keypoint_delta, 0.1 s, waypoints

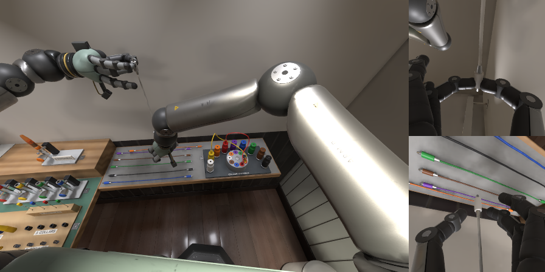R -184 524 401, -26 88 39, -82 1 -57, 30, tips 0 -25 145, 23 41 146, 0 23 147, -23 41 147. L -185 140 403, 100 0 7, -7 0 100, 4, tips 0 13 128, 23 -78 145, 0 -8 130, -23 -78 145. Base. Camera 1513, 0 72 69, 100 0 0

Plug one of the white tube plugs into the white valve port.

R501500499494500499502499504t500499499i500500501m500499500r500500500 L500500500500499496499499505t500485491i500500500m500526478r500500500 B500501500
